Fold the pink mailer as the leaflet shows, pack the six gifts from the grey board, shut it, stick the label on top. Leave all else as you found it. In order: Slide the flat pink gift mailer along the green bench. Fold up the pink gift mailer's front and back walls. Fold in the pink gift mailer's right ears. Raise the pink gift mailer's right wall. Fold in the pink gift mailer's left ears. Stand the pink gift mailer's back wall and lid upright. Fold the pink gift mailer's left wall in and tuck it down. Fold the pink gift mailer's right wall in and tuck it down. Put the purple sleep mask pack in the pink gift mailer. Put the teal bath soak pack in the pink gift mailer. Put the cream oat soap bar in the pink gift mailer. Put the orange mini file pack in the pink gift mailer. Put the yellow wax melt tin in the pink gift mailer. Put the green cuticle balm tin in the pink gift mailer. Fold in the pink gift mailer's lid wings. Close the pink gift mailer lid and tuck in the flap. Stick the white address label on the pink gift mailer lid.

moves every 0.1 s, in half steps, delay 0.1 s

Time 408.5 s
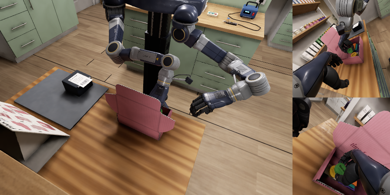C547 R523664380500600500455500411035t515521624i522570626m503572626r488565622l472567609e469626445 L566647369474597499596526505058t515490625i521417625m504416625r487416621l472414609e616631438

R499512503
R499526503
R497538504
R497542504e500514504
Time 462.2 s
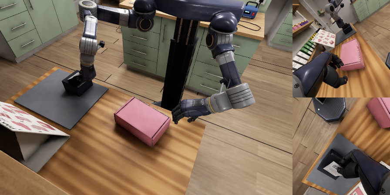C547 R420650432426553541547585474000t515542624i521553625m504553625r487549622l472550610e429593489 L545643356487599504596514475036t515479624i521428625m504427625r487427621l472425609e614644390

R509444500501484502500e498508501
R541460484501474502500e501506481
R571478467501464502500e504500463
R588490457500460500500e507496452
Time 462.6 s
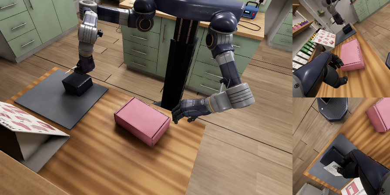C547 R422639431421553531549585480000t515542624i521553625m504553625r487549622l472550609e429594490 L545643356487599503596514475036t515479624i521428625m504427625r487427621l472425609e614644390

R594496454500458500500e512496443
R595498456500456500500e519484439
R595498456500456500500e520476443
R593498457500458500500e526476440
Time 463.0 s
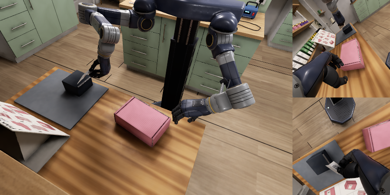C547 R442638420415553505553585497000t515542624i521553625m504553625r487549622l472550609e431592479 L545643356487599504596514475036t515479624i521428625m504427625r487427621l472425609e614644390

R592498455500458500500e530472439
R591498453500458500500e532480438
R592498455499458498500e534494437
R590498456499456498500e536498441
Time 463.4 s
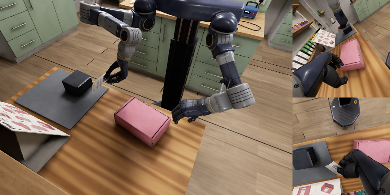C547 R463638408418552477551585514000t515542624i521553625m504553625r487549622l472550609e438586465 L545643356487599504596514475036t515479624i521428625m504427625r487427621l472425609e614644390

R590498456500456500500
R589498454500458500500
R587498455500458500500
R587498455500456500500e542500453
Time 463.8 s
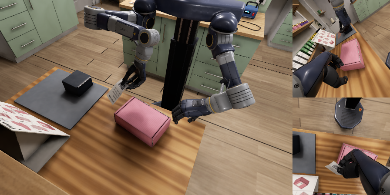C547 R484637397430553452543585530000t515542624i521553625m504553625r487549622l472550609e447586452 L545643356487599504596514475036t515479624i521428625m504427625r487427621l472425609e614644390

R581496457499458498500
R564496466499468498500
R544498480500480500500
R520500491500490500500
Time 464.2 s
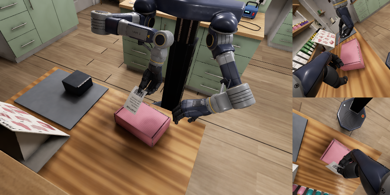C547 R502637387447553433533585542000t515542624i521553625m504553625r487549622l472550609e456587442 L546643356487599504596514475036t515479624i521428625m504427625r487427621l472425609e614644390

hold
hold
hold
hold
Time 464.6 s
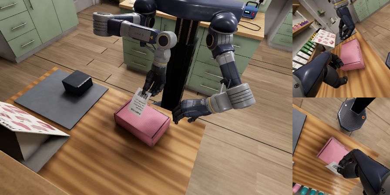C547 R505637385450553431531585543000t515542624i521553625m504553625r487549622l472550609e458587441 L545643356487599504596514475036t515479624i521428625m504427625r487427621l472425609e614644390

hold
R497510499495500503500
R494524497490500506500 L496500505
R493540495487500510500 L477504508499502498500
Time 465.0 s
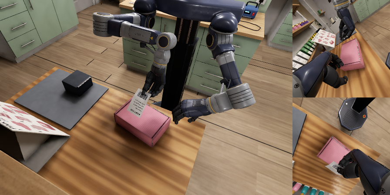C547 R504639384450550430530586541000t515542624i521553625m504553625r487549622l472550609e458588441 L545643356487599504596514475036t515479624i521428625m504427625r487427621l472425609e614644390

R493550495485500511500e505514493 L452508516497506495500e478490489
R497548499490500506500 L422512525497510490500e461484483
R501542506495498503500 L399516532496512489500e441482481
R504538511 L387518536494512490500e427480481
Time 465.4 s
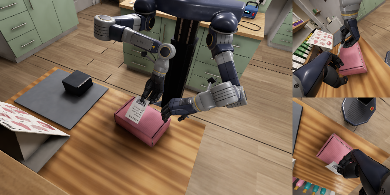C547 R503649383447541426524591533000t515542624i521553625m504553625r487549622l472550609e458591439 L533646359492600503595508469036t515479624i521428625m504427625r487427621l472425609e609642387

R508534514 L385520537494512490500e419476483
R509528516 L387520536496512489500e415470488
R509528516 L391522534496512489500
R510526513 L405528531495512491500
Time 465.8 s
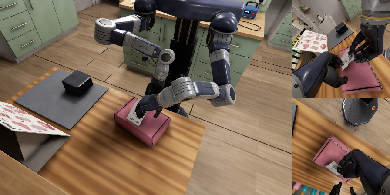C547 R505656386447541426524591533000t515542624i521553625m504553625r487549622l472550609e459595438 L508650366502600500592499460036t515479624i521428625m504427625r487427621l472425609e592637384

R508524509 L425534526494508494500
R507518508 L456530516495504496500
R504512507 L483522507
L497510504
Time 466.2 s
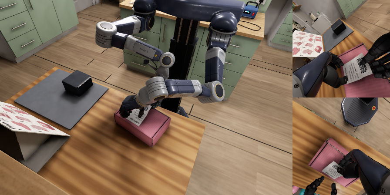C547 R506661387447541426524591533000t515542624i521553625m504553625r487549622l472550609e460598437 L494657370507600497589492455036t515479624i521428625m504427625r487427621l472425609e578633385

hold
L501500502
hold
hold
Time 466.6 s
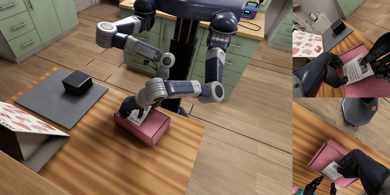C547 R506662387447541426524591533000t515542624i521553625m504553625r487549622l472550609e460598436 L494658371506600497589493456036t515479624i521428625m504427625r487427621l472425609e578634385

hold
L501506502
L501516502500502500500
R501500502 L501526502
L501530502500500500500
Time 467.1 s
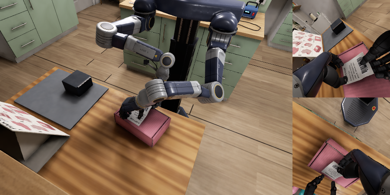C547 R506662387447541426524591533000t515542624i521553625m504553625r487549622l472550609e460598437 L494660370506600497589493455036t515479624i521428625m504427625r487427621l472425609e578635386

L502528503
L502522503
L501518502
Rt500510496m500496498 L503518501
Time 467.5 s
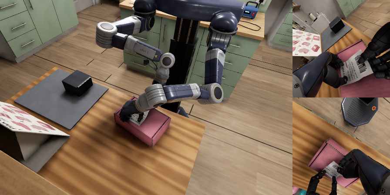C547 R506662387447541426524591533000t515542624i521554625m504553625r487549622l472550609e460598436 L493665371505600497589494455035t515479624i521429625m504429625r487427621l472425609e578638387

Li500497501
L504518500m500497501
Li500496501
Lm500496502
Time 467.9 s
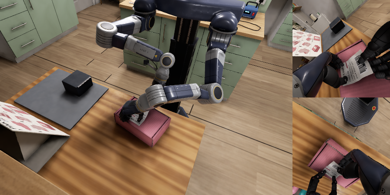C547 R506662387447541426524591533000t515542624i521553625m504552625r487549622l472550609e460598437 L493665371504600497589495455034t515479624i521430625m504430624r487427621l472425609e578638387

Rt500508498i500496499m500497499 Li499495501
Rt500503499i500499499m500499499 L503518501m499496502
R501498502t500499500i500501500m500501500r500501500l500501500 Li499495501m499495502
Rt500498500i500502500m500502500r500503500l500503500 Li500494502
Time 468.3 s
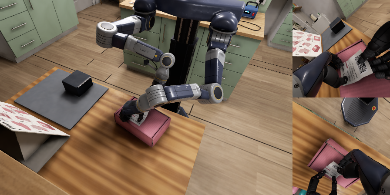C547 R506662388447541426524591533000t515541625i521554625m504553625r487549622l472550609e460598436 L493665371504600497589495455035t515479624i521430625m504429624r487427621l472425609e579639387

Rt500497500i500503500m500503500r500504500l500504500 Li500494502
Rt500496500i500505500m500504500r500505500l500505500 Lm500494503
Rt500488500i500513500m500511500r500513500l501512500 Li500493501
Ri500514500m501513499r500510500l500513500 Li500493501
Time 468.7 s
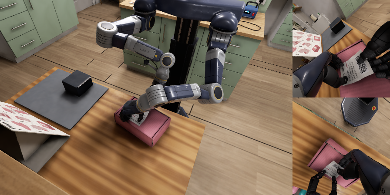C547 R506662388447541425524591533004t515538624i521558625m503557626r487553622l472554609e460598436 L494665371504600497589495455035t515479624i521429625m504429625r487427621l472425609e579639387

Ri500512500m501511499r500510500
Ri500502500m501508499l500506500 Li500493501
Ri500496500m501508500 Li500492501m500494502
hold
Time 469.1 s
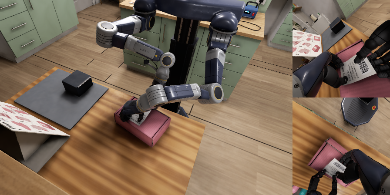C547 R506661387447540425524591532025t515528624i521572625m504565624r487566622l473568609e460598437 L494665371504600497589495455035t515479624i521429625m504429625r487427621l472425609e579639387

Ri500497500
R500502504m500507502
Li499492501
Rm499507503
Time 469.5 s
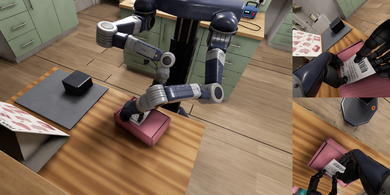C547 R507661387447541426524591533024t515528624i521567625m505566624r487567622l473569610e460598437 L494665371504600497589495455036t515479624i521428625m504428625r487427621l472425609e579639387

Lm500494503
R499502503
hold
R500502504m499505501
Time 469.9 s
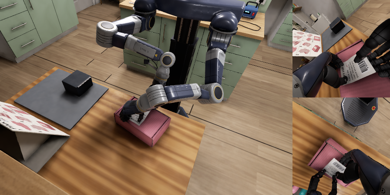C547 R507661387447541425524591533025t515527624i521566625m504568625r487567622l473569610e460598437 L494665371504600497589495455036t515479624i521428625m504428625r487427621l472425609e579639387

R501500506
R507498512m499504501
R512498516m500503501 Li500493501
R515492523m500501501
